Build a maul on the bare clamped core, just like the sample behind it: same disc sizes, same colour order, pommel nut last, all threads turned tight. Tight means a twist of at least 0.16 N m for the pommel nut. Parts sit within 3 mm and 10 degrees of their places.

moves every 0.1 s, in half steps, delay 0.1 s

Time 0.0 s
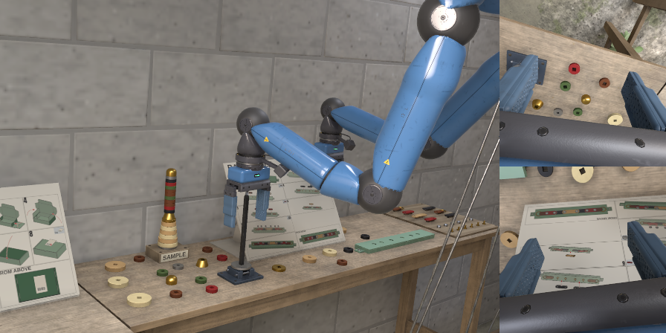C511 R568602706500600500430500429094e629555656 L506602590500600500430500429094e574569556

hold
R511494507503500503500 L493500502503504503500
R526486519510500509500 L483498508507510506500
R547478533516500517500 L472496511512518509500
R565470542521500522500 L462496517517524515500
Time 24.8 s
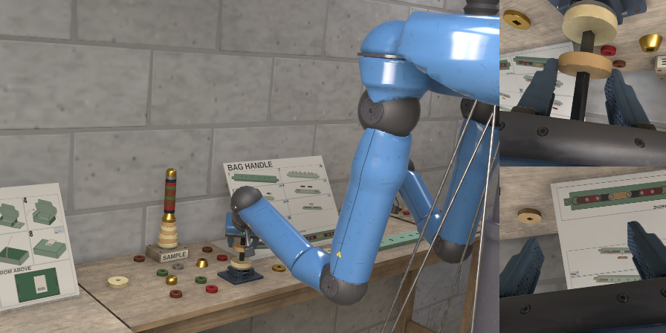C511 R592625715452574547430500429094e640615618 L506634639500570572400500500053e558615541

L498528499500500500513
L500512500
hold
hold
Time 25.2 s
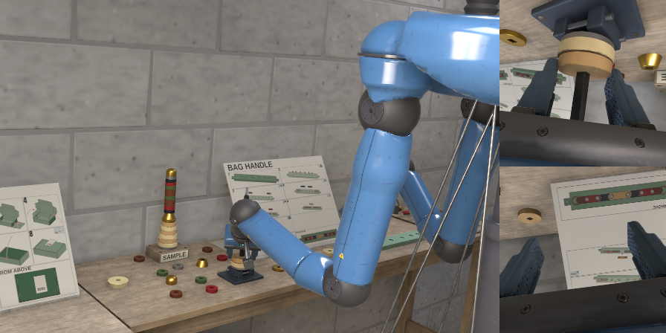C511 R592625715452574547430500429094e640615618 L506640639500569572400500500053e560615539

hold
hold
hold
hold
L493488480
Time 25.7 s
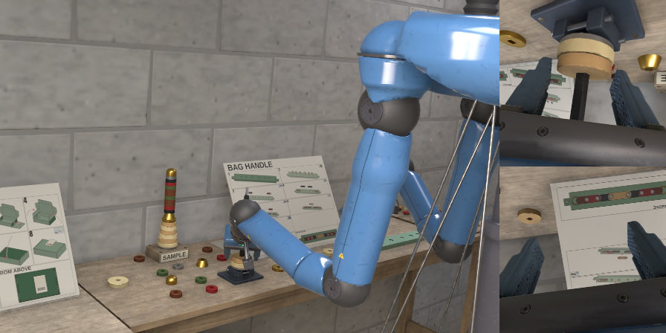C511 R592625715452574547430500429094e640615618 L506640639500570572400500500066e560615539

L482480458500498500500
L458478448500492500500
L432480445500488500497
L414486450500486500500
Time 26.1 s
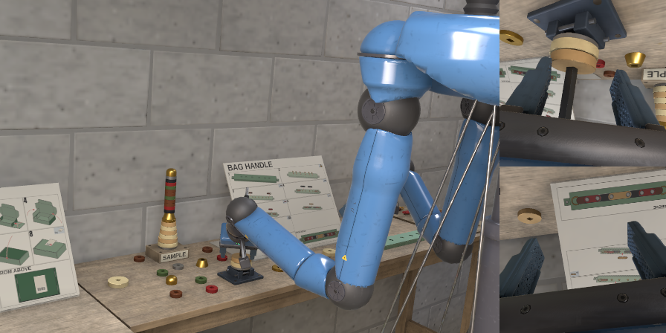C511 R592625715452574547430500429094e640615618 L502637631498570572400500498066e560615537

L407492461500484500500
L403496466498482501500
L403496468498482501500
L403496468500482500500
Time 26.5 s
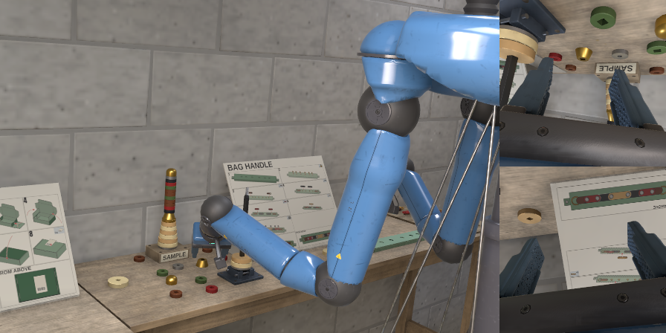C511 R592625715452574547430500429094e640615618 L482635621490570571401500486063e554614539

L402498470500484500500
L402500472499484502500
L402502472499482502500
L402504472500482500500
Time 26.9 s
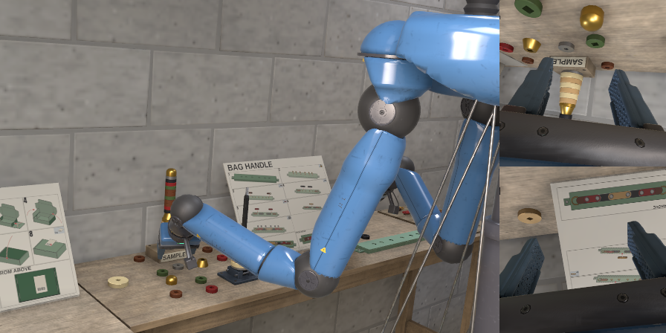C511 R592625715452574547430500429094e640615618 L460634615481570569403500474063e542611542

L401504474500482500500
L403512476499484502500
L411524483499484502500
L438532494500488500500
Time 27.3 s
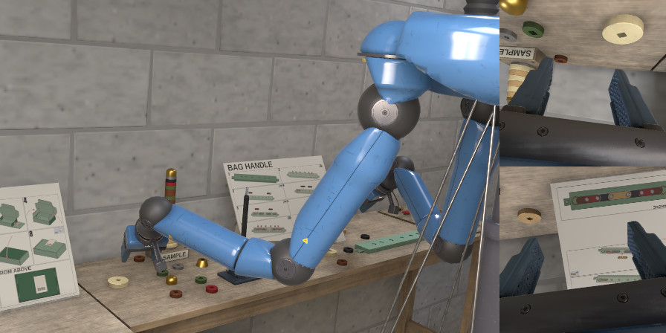C511 R592625715452574547430500429094e640615618 L436637608472569566408500461063e527605544

L468532504
L489520503
L499506502
hold
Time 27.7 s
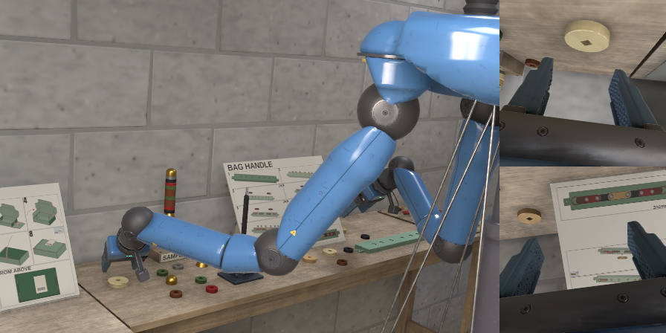C511 R592625715452574547430500429094e640615618 L429642608470570565409500457063e523603545

hold
L497518505500500500503
L495536511
L496538514
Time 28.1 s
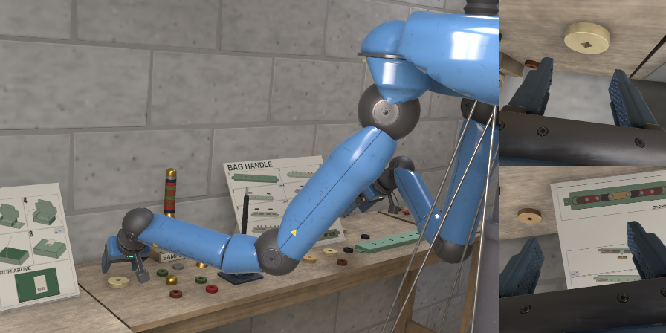C511 R592625715452574547430500429094e640615618 L429644609469569565410500457063e523602545

L497532510
L497522505
L497512503
hold
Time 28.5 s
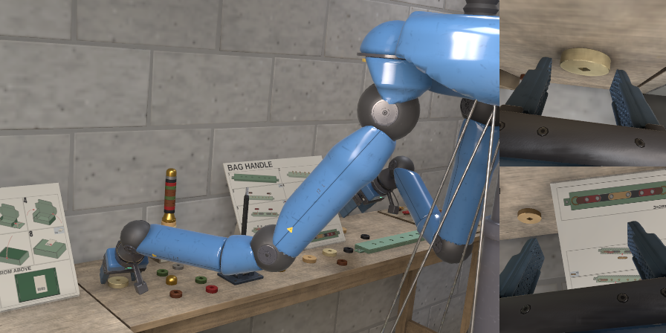C511 R592625715452574547430500429094e640615618 L428651611469570565410500457066e521601546

hold
L502500501500498500479
hold
hold
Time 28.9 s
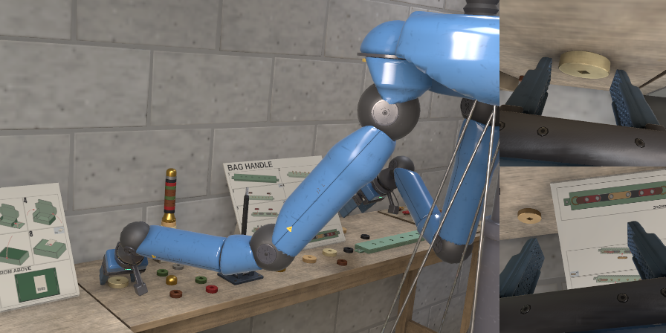C511 R592625715452574547430500429094e640615618 L428652611469569565410500457066e521601547

hold
hold
hold
hold
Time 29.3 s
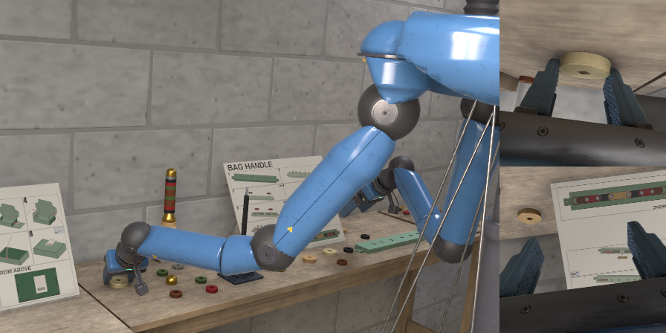C511 R592625715452574547430500429094e640615618 L428652611469569565410500457050e522601547

hold
L508476502500502500500
L517452505500504500500
L539434510500508500500
L557424517500510500500
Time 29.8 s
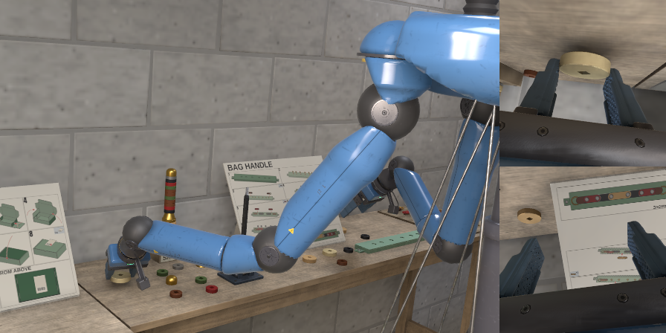C511 R592625715452574547430500429094e640615618 L430647612470570565409500458050e523602546

L569422520500512500500
L573426521500514500500
L573428521500514500500
L574428524501514498500
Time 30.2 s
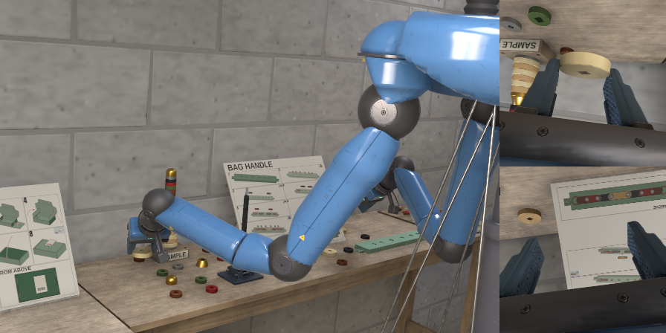C511 R592625715452574547430500429094e640615618 L444630616475570567406499466050e531606546

L576430524501514498500
L576430524500516500500
L577430522500516500500
L577430522501514498500
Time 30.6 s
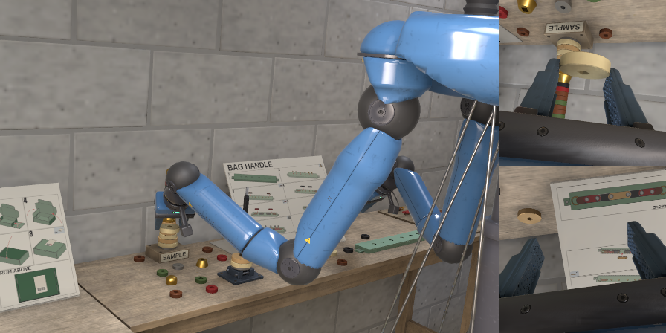C511 R592625715452574547430500429094e640615618 L460615621482570569403499475050e535608547

L576430524501514498500
L578432527502516501500
L580436527502516501500
L584440528501514498500
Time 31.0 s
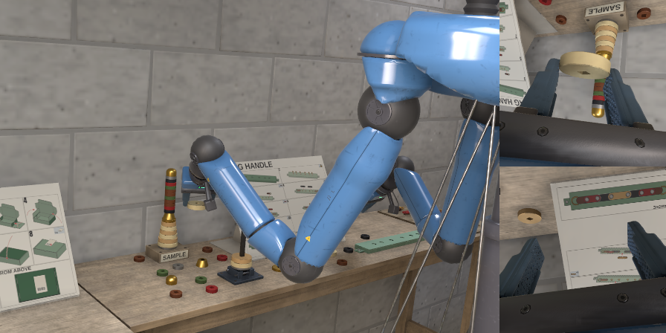C511 R592625715452574547430500429094e640615618 L477600626489570571401499486050e537608550

L585446531501514498500
L587454531500514500500
L579466531500512500500
L567480530500510500500
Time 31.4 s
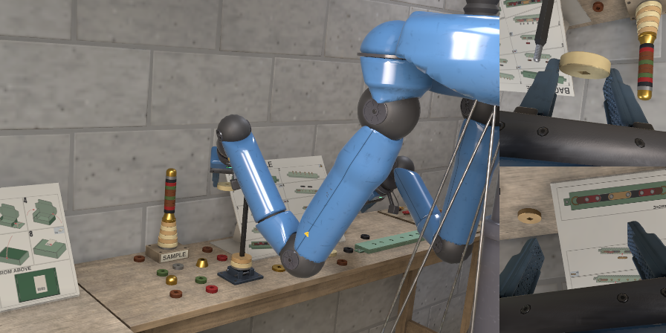C511 R592625715452574547430500429094e640615618 L496588633496570572400499496050e538607556

L547496525
L526508519501504498500
L510508511
L501502502
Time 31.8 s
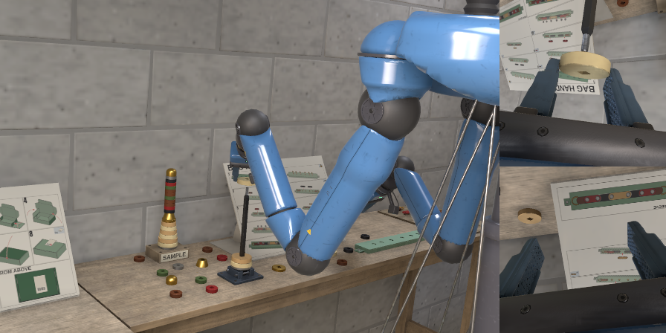C511 R592625715452574547430500429094e640615618 L506587638500570572400500501050e541607559

hold
hold
L501506498
L501512498
